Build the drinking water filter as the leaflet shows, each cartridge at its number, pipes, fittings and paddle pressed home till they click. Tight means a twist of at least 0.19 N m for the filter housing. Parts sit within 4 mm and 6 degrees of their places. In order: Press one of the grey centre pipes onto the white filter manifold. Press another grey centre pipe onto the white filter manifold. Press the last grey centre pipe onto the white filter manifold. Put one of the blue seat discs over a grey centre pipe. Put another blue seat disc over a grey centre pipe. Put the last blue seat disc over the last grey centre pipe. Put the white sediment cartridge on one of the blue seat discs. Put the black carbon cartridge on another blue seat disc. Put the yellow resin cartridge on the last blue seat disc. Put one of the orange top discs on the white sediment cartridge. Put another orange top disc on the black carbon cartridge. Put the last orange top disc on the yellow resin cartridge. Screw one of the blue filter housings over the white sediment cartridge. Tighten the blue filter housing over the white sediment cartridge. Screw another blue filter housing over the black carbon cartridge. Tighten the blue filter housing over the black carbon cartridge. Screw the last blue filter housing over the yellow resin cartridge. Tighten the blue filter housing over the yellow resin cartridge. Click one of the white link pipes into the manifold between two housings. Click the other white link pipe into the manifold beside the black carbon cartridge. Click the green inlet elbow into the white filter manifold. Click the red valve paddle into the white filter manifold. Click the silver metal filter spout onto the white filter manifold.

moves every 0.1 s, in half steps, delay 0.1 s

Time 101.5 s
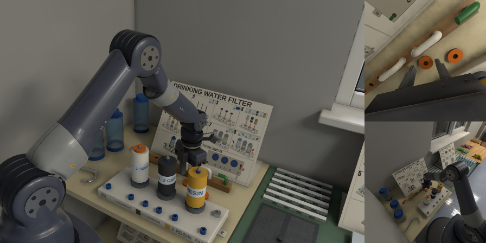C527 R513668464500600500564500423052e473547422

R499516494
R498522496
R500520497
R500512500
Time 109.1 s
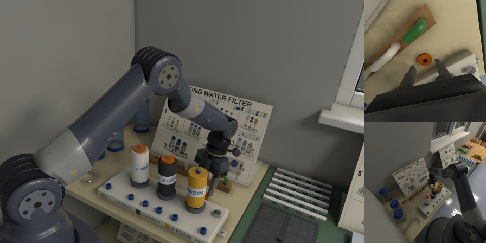C527 R525667448480597484564500423052e486556417

R497518495
R498524496
R500522497
R501512498
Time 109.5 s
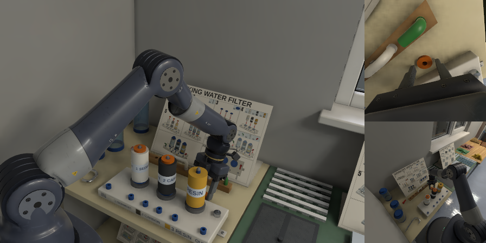C527 R525671447480597483564500423052e487557418

hold
R498498499
R498498499500500500460
R498498499500500500460
R498498499500500500460
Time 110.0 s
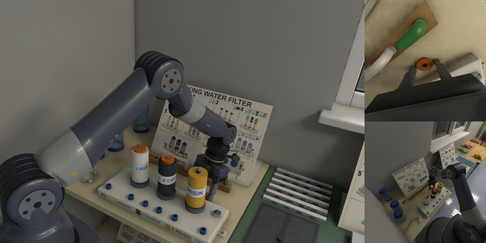C527 R525672447480597484564500423052e487558418

R498498499500500500460
R498500499500500500490
R498500499500500500490
R498498499500500500490
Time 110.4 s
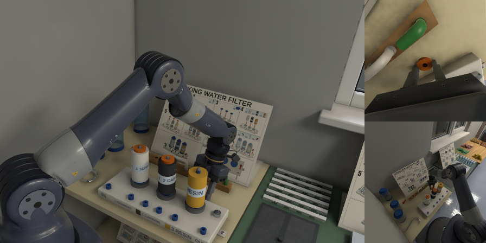C527 R525672447480596483564500423036e487558418

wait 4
R500484497
R500464497
R498434499
R500410500
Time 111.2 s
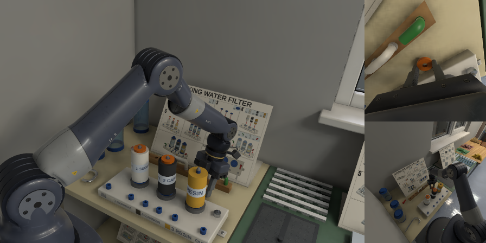C527 R525665447480597483564500423036e485554417

R500394500
R498388499
R497386495
R496388489
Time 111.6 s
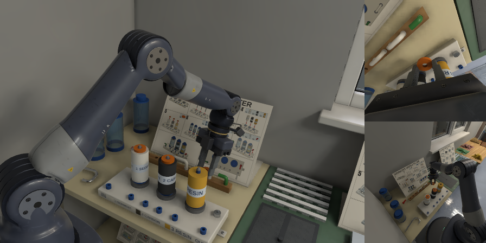C527 R525641447480597484564500423036e478543411

R487404467
R478420444
R469450423500500500500
R467478413
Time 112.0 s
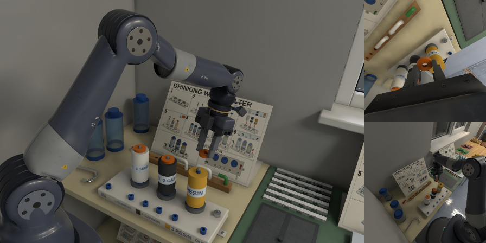C527 R521625439480597484564500423036e472534404

R475502435
R485514460
R494512482
hold
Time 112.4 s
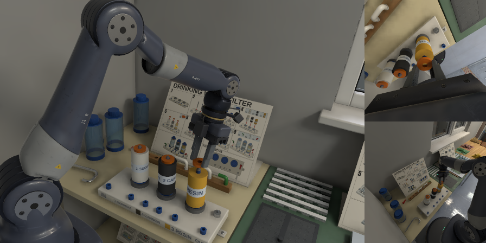C527 R517626427480597483564500423036e466528396

R500500500
hold
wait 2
R498508499
R497518500501500498500
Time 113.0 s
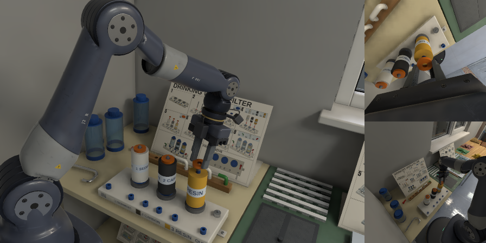C527 R517626427480597483564500423036e466528396

R497522500
R500522500
R501518498
R501512498
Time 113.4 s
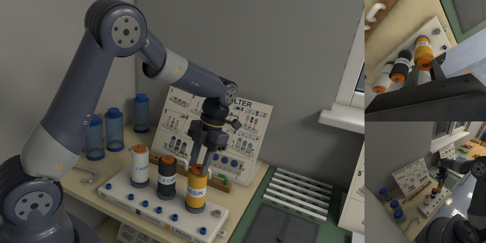C527 R517631427480597484564500423036e468529397

R498506499
hold
hold
hold
R498500499502500501516
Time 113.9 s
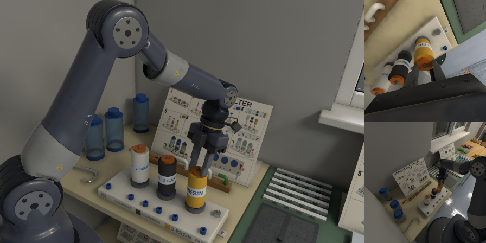C527 R517632427481597484564500423036e468529397

hold
R500500500500500500500
hold
R498484499
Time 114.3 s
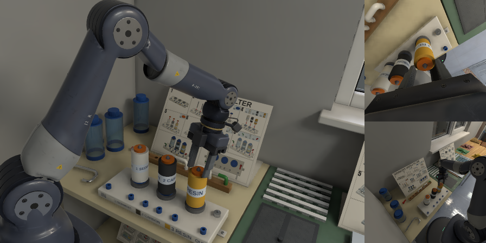C527 R517632427480597484564501423052e468529397

R496456502500498500500
R485448516501492498510
R466466537502480497500
R448486561502468497500
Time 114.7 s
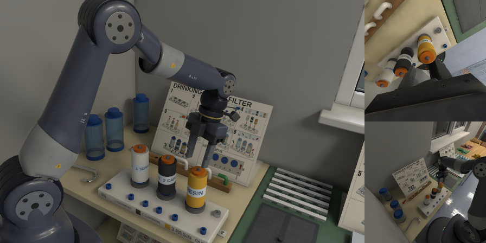C527 R513624431483597484570500429062e463526397

R432496581505460497500
R420500592507454495500
R419500594507454495500
R419498597507452498500
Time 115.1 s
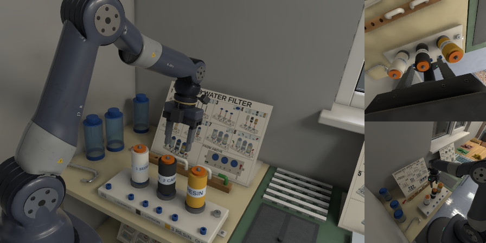C527 R499624447491598483587500451062e456525401

R419500597508452499500
R419500597508452499500
R419500597508454499500
R419500597510454500500
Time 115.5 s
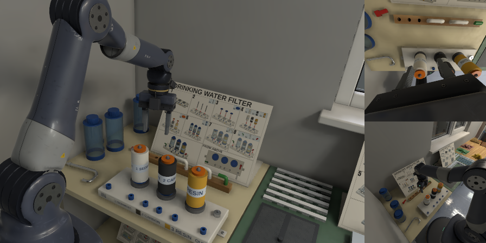C527 R481624469498599486599500485062e448526409

R416500597510452500500
R418498596509452502500
R418498596509452502500
R419500597508452503500
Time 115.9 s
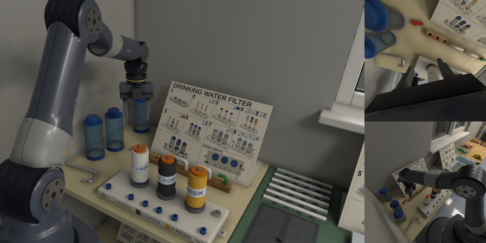C527 R463624490502600492598500521062e441530419

R419500597509454505500
R420500592509456505500
R426498585508458503500
R443504567505468504500
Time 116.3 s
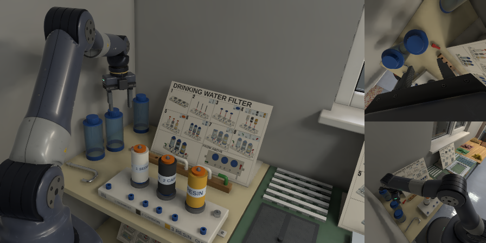C527 R443624514501600498582500557062e433541434

R466516540505480504500
R485516516503490502500
R495506503
hold
